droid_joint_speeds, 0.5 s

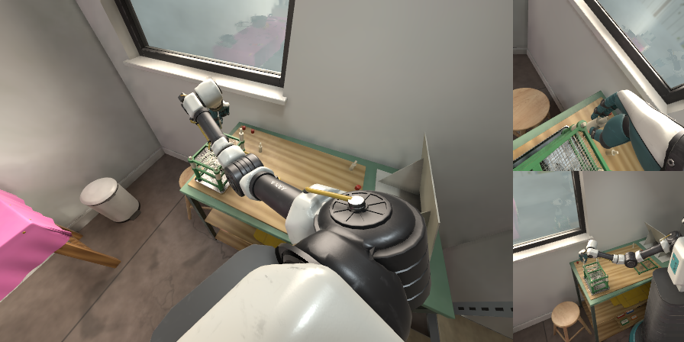R joints 52 5 58 -18 -79 34, 667 -344 220, 0 0 -100, 78 -63 0, 11, tips 15 33 124, 24 59 125, 6 60 125, -10 43 56, -22 41 51. Torso joints 409. Base. Head -40 52. Camera 55 -51 705, 47 -40 -79, -64 -77 1

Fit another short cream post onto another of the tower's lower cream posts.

[0.01, -0.01, -0.02, 0.01, 0.01, 0.00, 1.00, 0.000, 0.000, 0.000, 0.000, 0.000, 0.000, 0.000, 0.000, 0.000, 0.000, 0.000, 0.000, 0.000, 0.000, 0.000, 0.000, 0.000, 0.000, 0.000, 0.00, 0.00]
